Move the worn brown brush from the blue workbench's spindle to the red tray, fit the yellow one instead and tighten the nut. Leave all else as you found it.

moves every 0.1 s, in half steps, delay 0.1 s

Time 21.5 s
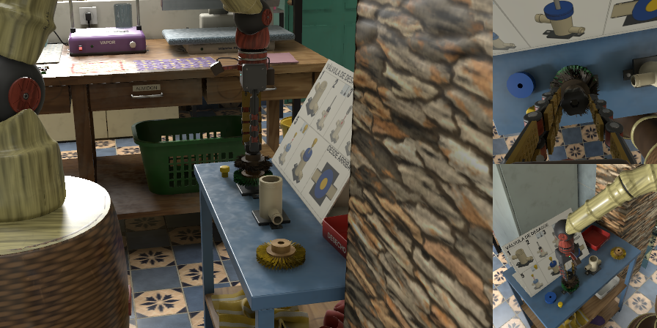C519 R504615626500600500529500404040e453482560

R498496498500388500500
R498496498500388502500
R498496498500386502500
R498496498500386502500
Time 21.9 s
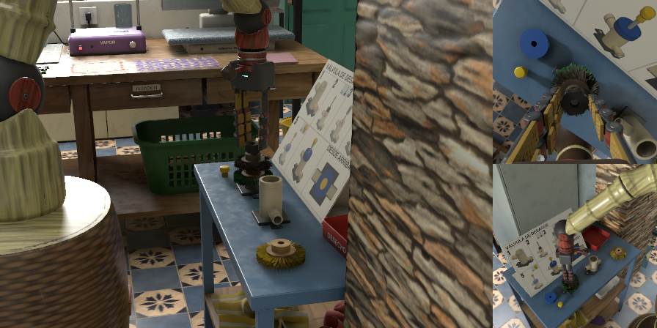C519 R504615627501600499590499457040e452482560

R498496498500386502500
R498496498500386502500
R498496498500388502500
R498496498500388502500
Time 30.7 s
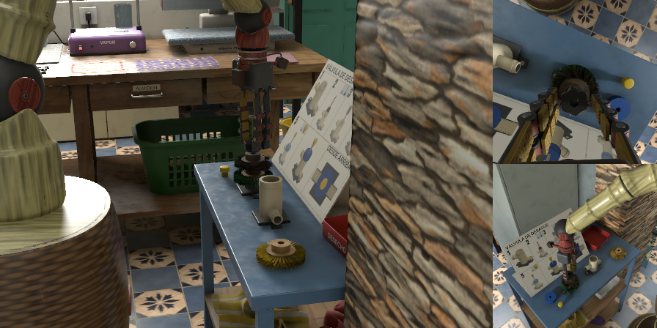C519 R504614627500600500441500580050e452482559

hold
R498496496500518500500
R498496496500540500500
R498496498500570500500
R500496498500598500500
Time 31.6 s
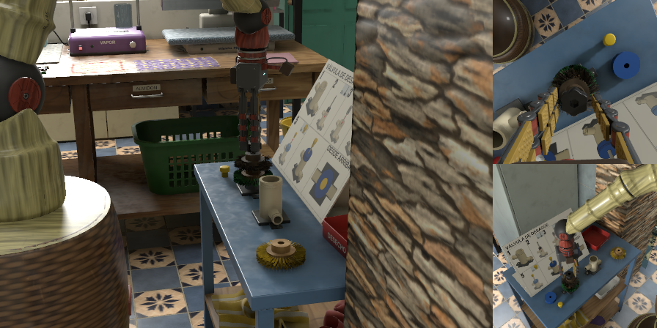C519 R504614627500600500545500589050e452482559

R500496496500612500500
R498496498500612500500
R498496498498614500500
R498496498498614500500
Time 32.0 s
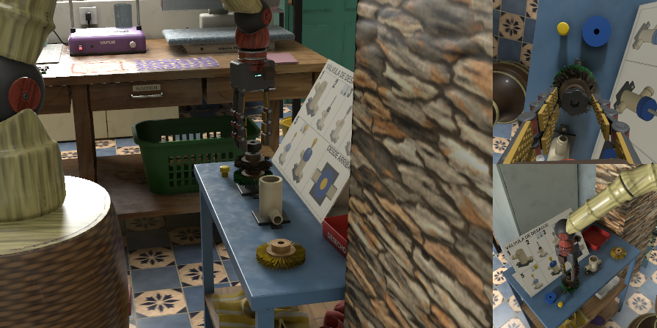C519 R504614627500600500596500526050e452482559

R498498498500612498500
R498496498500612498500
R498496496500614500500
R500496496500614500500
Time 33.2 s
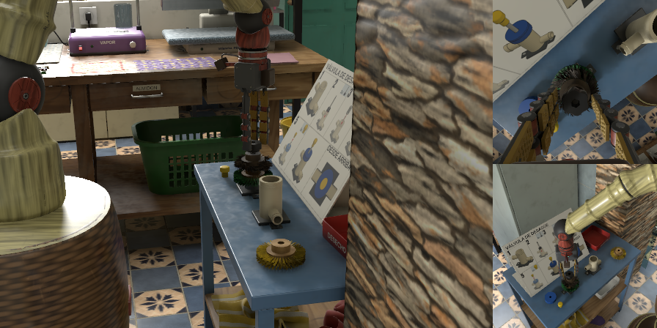C519 R504614627500600500439500421050e453482559

R498496498500612500500
R498496498500612500500
R500496498500614498500
R498496498500608498482
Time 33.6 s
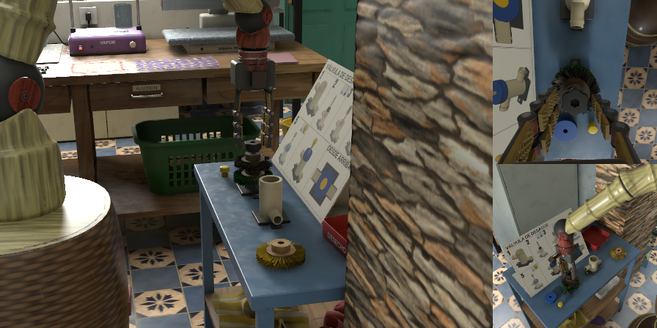C519 R504614627500600500400500492050e453482559

R498496498500584500500
R498496498500556500500
R498496498500528500500
R498496496
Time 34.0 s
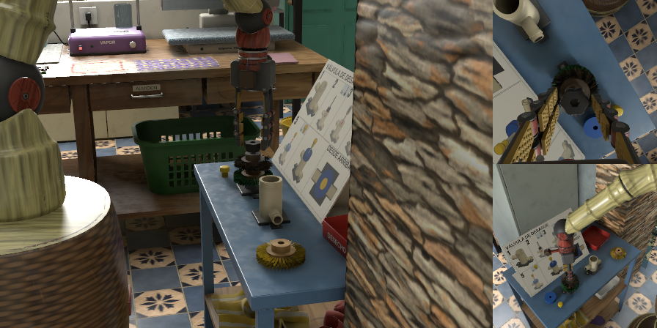C519 R504614627499600500407499537047e453482559

hold
R498496498502500498487
Re502516502
R498496498500500500500
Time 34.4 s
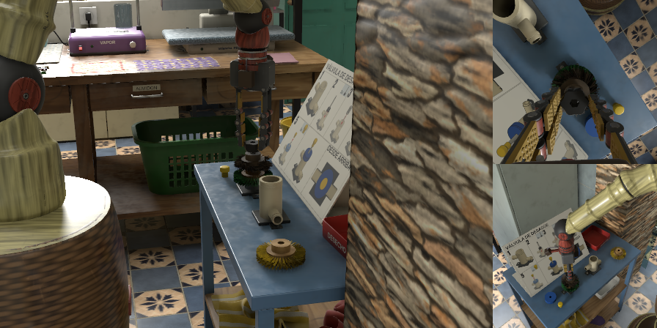C519 R504614627500600501407500537040e452482559

hold
R500496498500494500500
R500496498500466500500
R500494498500434500500
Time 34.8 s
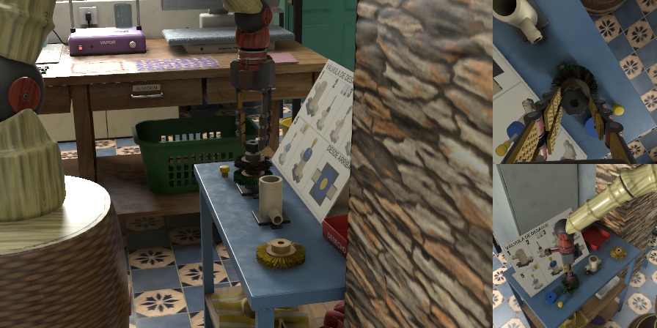C519 R504614627500600500404500528040e452482559

R498494498500408500500
R500492498500394500500
R500492498500388500500
R500492498500386502500
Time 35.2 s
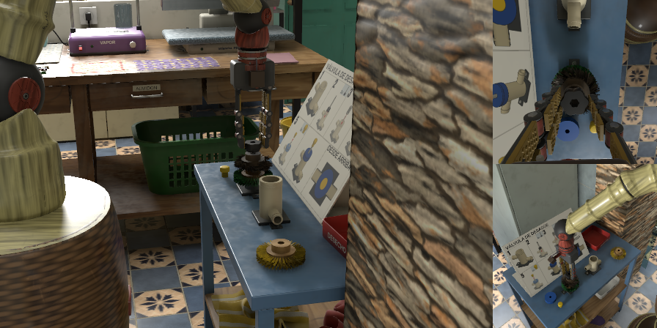C519 R504614627500600500410500456040e452482559

R500492498500386502500
R500492498500386502500
R500492498500388502500
R500492498500388502500
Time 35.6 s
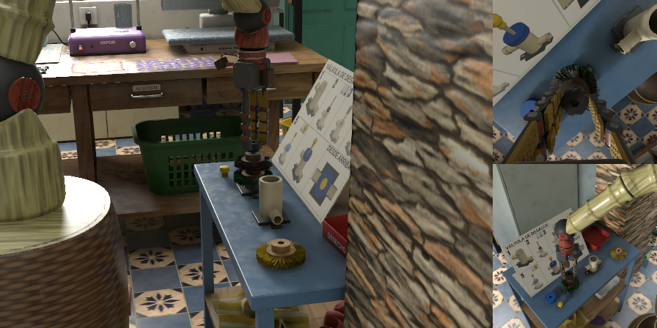C519 R504614626500600500472500404040e452482559

R500492498500386500500
R500492500500386500500
R500492500500386500500
R498492500500388500500
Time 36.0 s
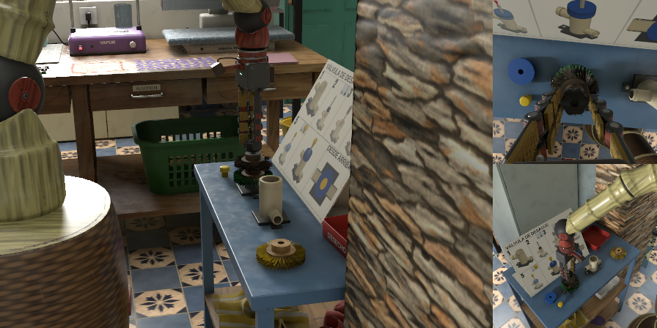C519 R504614626500600500553500415040e452482559

R498492500500388500500
R498492500500388502500
R498492500500398502500
R498492498500416500500
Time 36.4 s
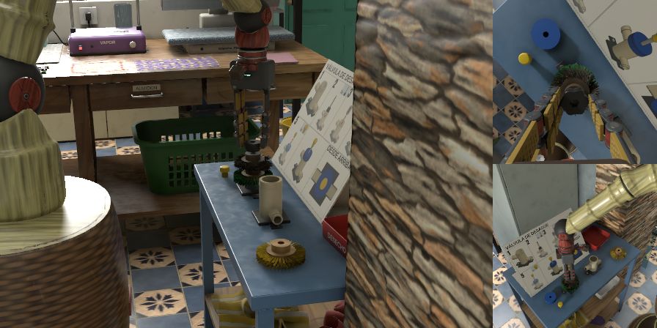C519 R504614627500600499598500478040e452482559

R498494498502450500500
hold
hold
R498496498500500500500
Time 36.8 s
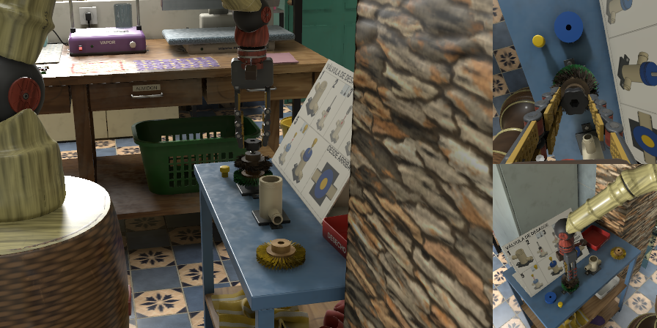C519 R504613627500600500600500500040e452482559

R498494498
R498476498
R495458492500502500500
R477454466500510500500
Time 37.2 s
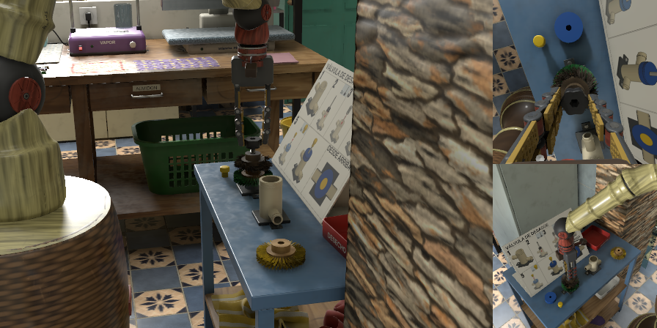C519 R504610626500600500600500500040e451480557

R459468435500520500500
R447494416500526500500
R449520416500526502500
R463556437498524502500
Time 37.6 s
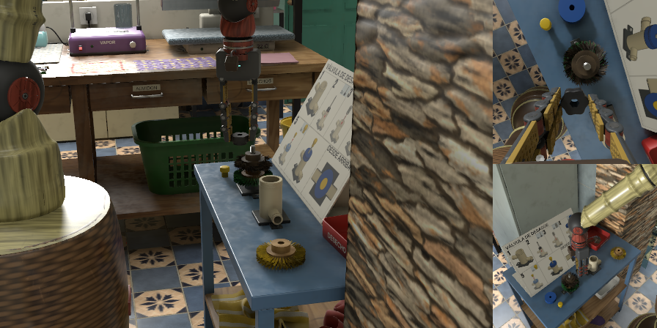C519 R494608611501600501599499483040e444472547

R479586464498520500500
R489602485
R496600494
R498578496
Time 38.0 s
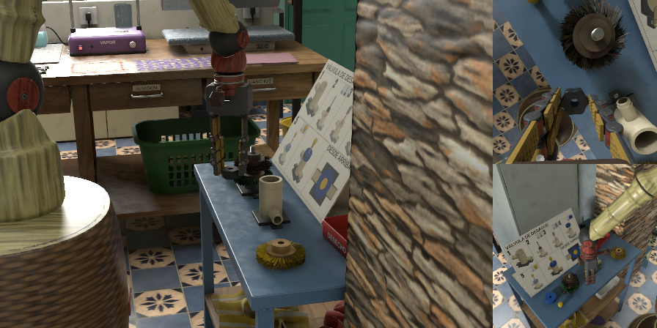C519 R491629607500600499597500474040e449480553

R498554496502500500500
R498530496
R498518496
hold
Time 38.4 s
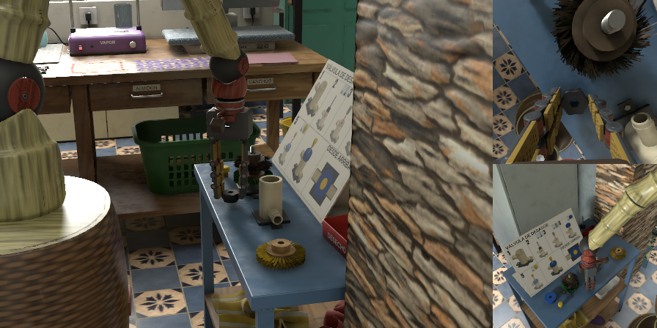C519 R491638606500600500597500474040e452485557

hold
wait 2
R498498498500500500516
hold
hold
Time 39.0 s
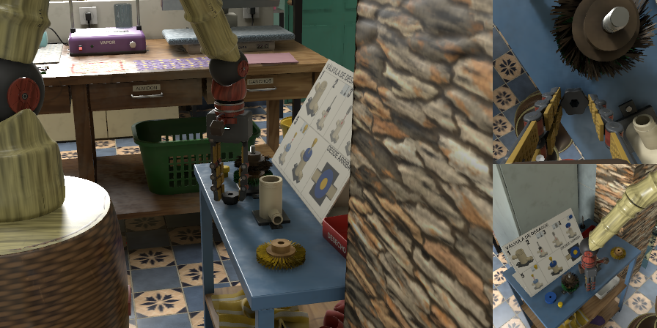C519 R491638607500600500597500474040e452485557

R500496498
hold
hold
hold
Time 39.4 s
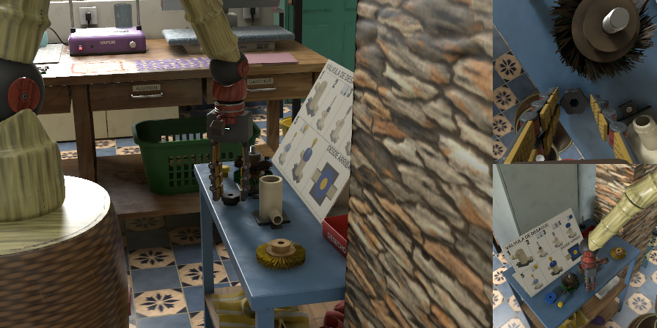C519 R491638607500600500597500474054e452485557

hold
R498496498
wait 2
R498476498
R498450498
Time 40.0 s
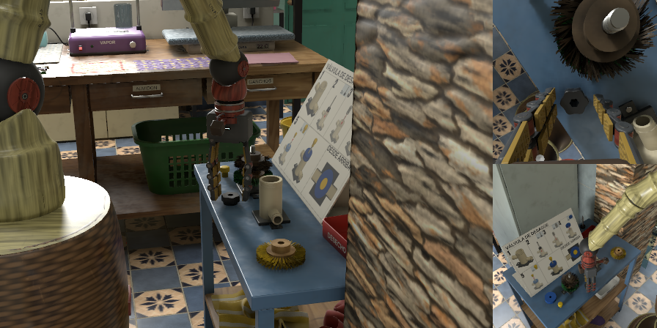C519 R491637607500600499597500474056e451485556

R500420498
R500402498
R504390506
R509394517
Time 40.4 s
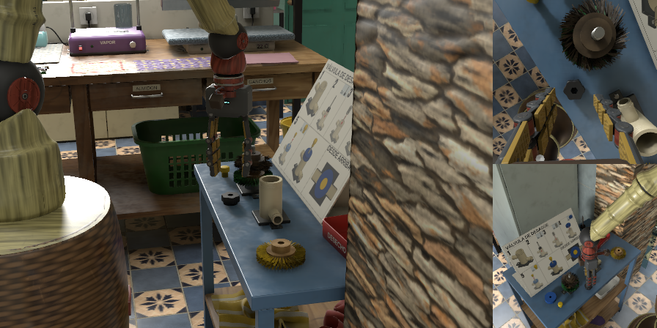C519 R491618607500600500597500474056e445474549

R528418546
R546450571
R553488584
R551516580
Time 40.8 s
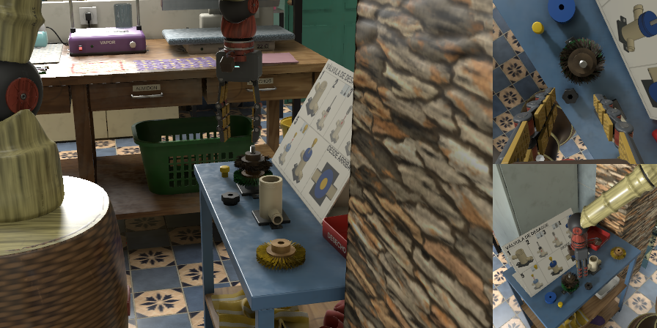C519 R500607620500600500597500474056e448476553

R530546548
R509560513
R496552494
R496530496
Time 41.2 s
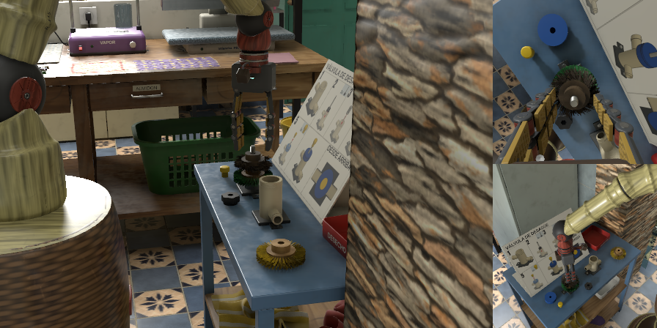C519 R504618626499600499597500474056e453484560

R498514498
hold
hold
R498496498500500500466
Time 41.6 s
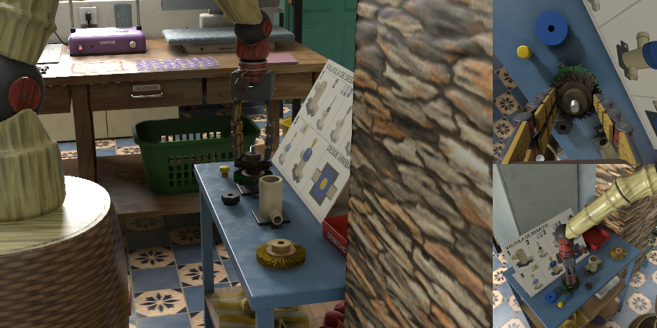C519 R504620627500600499597500474056e454485561

hold
hold
hold
hold
hold
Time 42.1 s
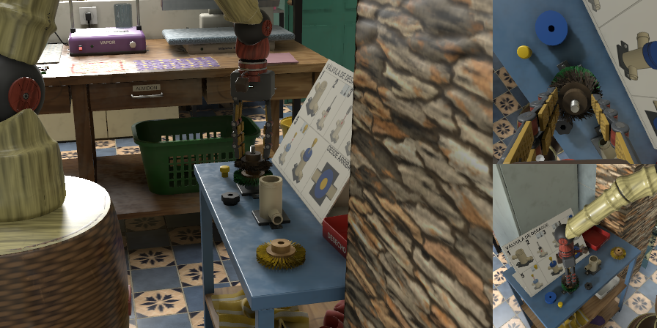C519 R504620627500600499597500474041e454485561

hold
hold
hold
hold
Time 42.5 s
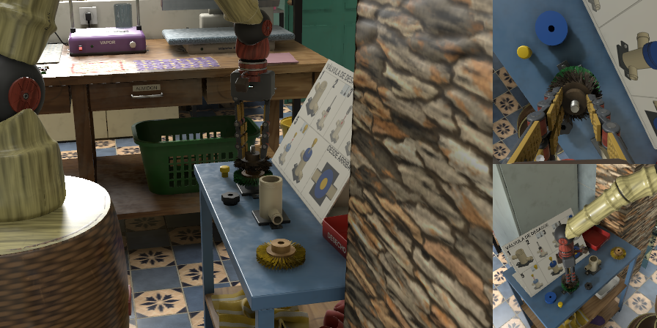C519 R504620627500600499597500474034e454485561

hold
hold
R498476498
R498454498
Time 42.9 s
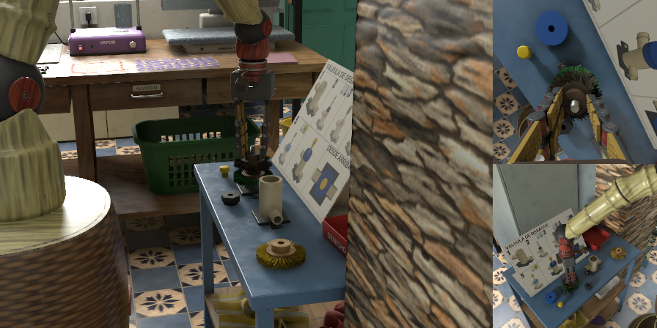C519 R504619627500600499597500474034e454485561

R498436498
R500428496502500498500
R507420489504500498500
R516418475508500495500
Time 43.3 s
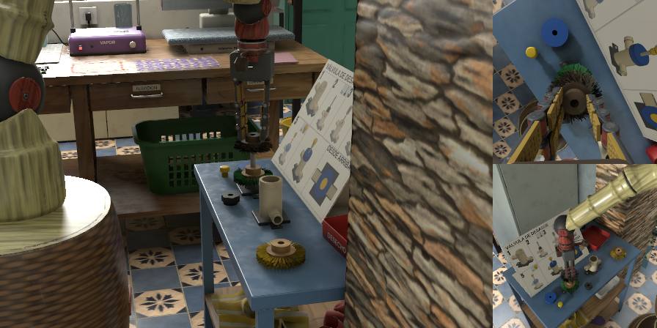C519 R504605626501600501597499474034e450477555

R536438451515500487500
R554464425522500478500
R563484413522500474500
R565490411520502474500
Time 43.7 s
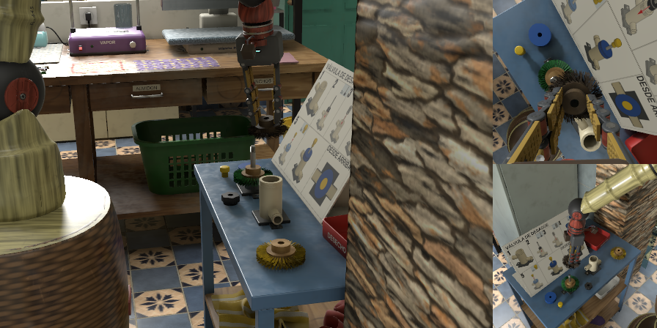C519 R515596613514598515596490474034e445468540

R565496413514502477500
R565498413508502479500
R567498412501500484500
R567496410497500488500
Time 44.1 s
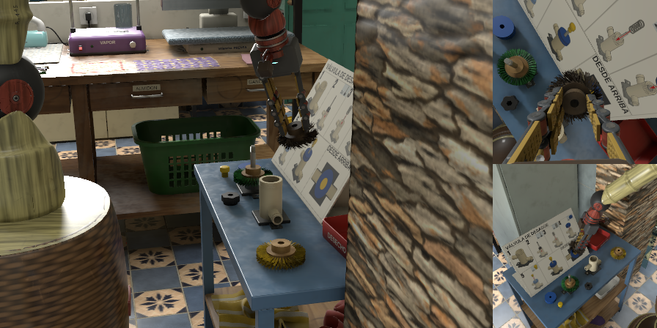C519 R529596594528593522594479472034e445466529

R565496409492502495500
R565496407488502501500
R565498409485502509500
R565502409483502515500
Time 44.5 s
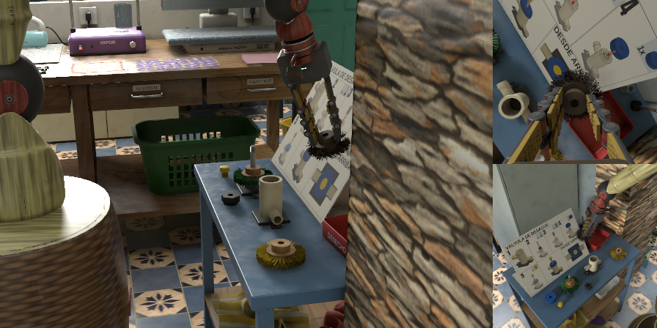C519 R543596575527595516594478473034e451466524

R565508411482502522500
R561522411482502526500
R554544419484500525500
R545564432488500523500
